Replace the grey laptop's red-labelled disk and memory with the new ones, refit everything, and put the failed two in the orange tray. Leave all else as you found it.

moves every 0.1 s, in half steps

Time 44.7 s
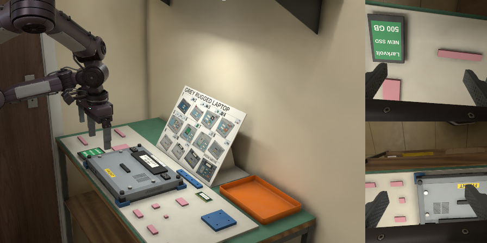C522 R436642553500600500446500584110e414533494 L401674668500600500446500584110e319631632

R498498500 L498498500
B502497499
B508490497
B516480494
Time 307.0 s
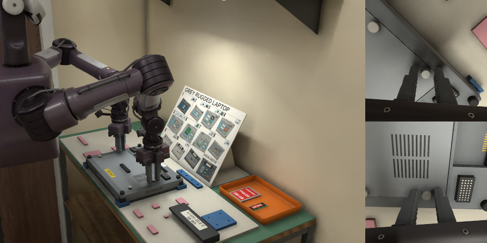C522 R476689576500600500579500562022e480576514 L440689637500600500533500594023e381594671

R498500499500394500500e500502503 L500498497501394498500
R498498499500394500492 L498498496500396500492
R500498497500404500500 L498498499500404500500
R500498497500420500500 L498498499500420500500
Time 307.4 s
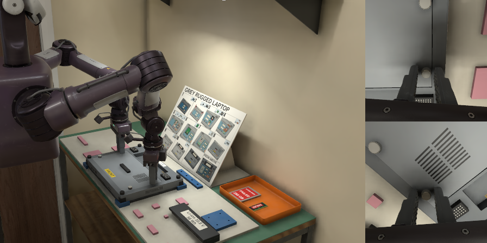C522 R476689576500600500506500600022e478574516 L441689637500600500451500587016e381595672

R497498498500452500500 L498498499500452500500
L500500497500484500494
R500500497500498500494 L500498497
hold
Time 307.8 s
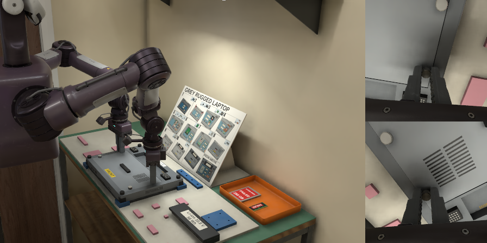C522 R476689576500600500492500600012e478572517 L440689636500600500440500580012e381596672

R501500498500502500495
L500498497500500500495
R501500498500500500495
hold
hold
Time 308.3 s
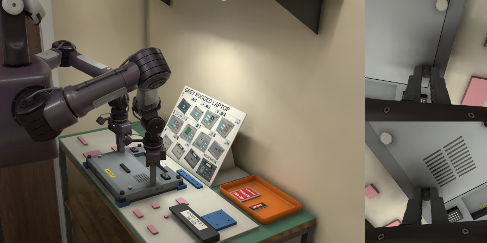C522 R476689576500600500492500600011e478572517 L441689636500600500440500580011e381596672

R501500498500534500500 L498498499500534500500
R501500498500570500500 L498498499500570500500e508488496
R501500498501592498500 L498498499502590501500
R500500497501602498500 L498498499500600500500
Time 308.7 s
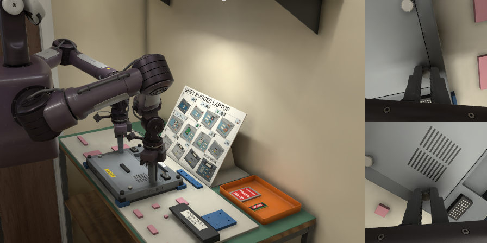C522 R476689576500600500543500590011e479576514 L440689636500600500489500599011e381594671

R501500496500608500500 L500498497500606500500e508486496
R501500496500608500500 L498498499501608498500
R499500494500608500500 L498498499501606498500
R499500494500608500500 L498498499502606501500
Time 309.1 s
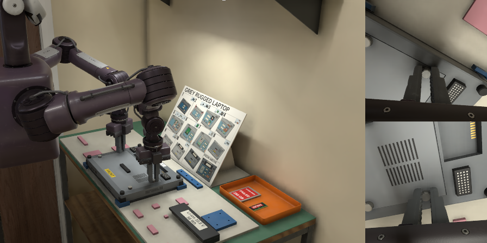C522 R476689576500600500592500540011e482583511 L440689636500600500556500583011e381592671

R499500494500608500500 L498498499502606501500e511486495
R497500493500608500500 L500498497500608500500
R496500495500606500500 L500498497500608500500e508484496
R496500495499606502500 L500498497500606500500
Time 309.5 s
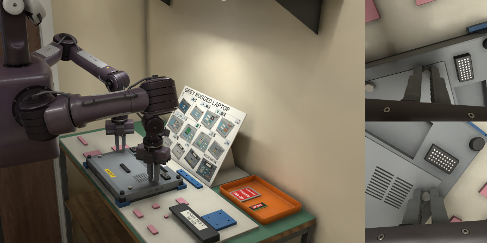C522 R477689576500600501588500452011e484589509 L440689636500600500600500507011e382589670

R496500495499608502500e503522500 L500498497500606500500e509482494
R496500495499608502500 L500498497500608500500
R496500495499608502500e500504503 L500498497501608498500
R495500496499606502500 L500498497501606498500
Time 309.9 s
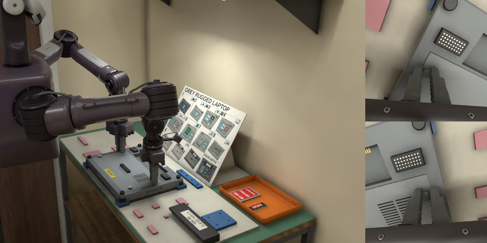C522 R477689576500600500526500403012e484592508 L441689636500600500574500432011e383586669

R495500496500606500500e499496504 L500498497500606500500
R495500496500608500500e499496504 L500498497500606500500e503502500
R495500496500608503500e498498506 L500498497500608500500
R494498498502606501500e500502503 L500498497500608500500e507504497
